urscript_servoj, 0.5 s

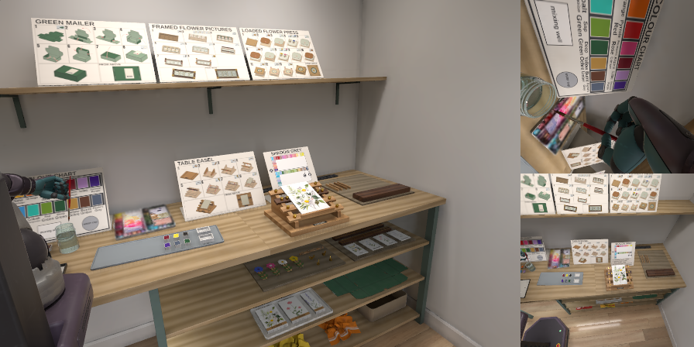R joints -37 44 -24 86 -69 48 47, 659 14 218, 3 -87 -49, 100 3 1, 0, tips 18 36 107, 19 53 108, 6 44 67, -10 41 61, -21 40 55. Torso joints 690. Base. Camera -597 -272 580, 89 -36 -27, -38 -92 -4
servoj([-0.6440, 0.7695, -0.4186, 1.4951, -1.2084, 0.8429, 0.8198])
rq_move(255)
set_thumb([0.018, 0.036, 0.107])
set_index([0.019, 0.053, 0.108])
set_middle([0.006, 0.044, 0.067])
set_ring([-0.010, 0.041, 0.061])
set_little([-0.021, 0.040, 0.055])
set_torso([0.690])
set_base([0.000, 0.000, 0.0000])

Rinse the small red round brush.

servoj([-0.5207, 0.8148, -0.5438, 1.5159, -1.3907, 0.6213, 1.0237])
set_thumb([0.018, 0.038, 0.106])
set_index([0.019, 0.049, 0.106])
set_middle([0.006, 0.044, 0.068])
